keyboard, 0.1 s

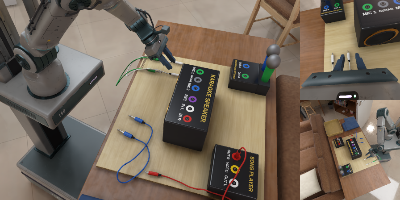R 84 754 811, 60 78 -18, -34 5 -94, 34. Base. Camera 845, 0 77 63, 100 0 0

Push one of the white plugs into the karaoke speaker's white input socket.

> d2 f11 w2 k1 q1
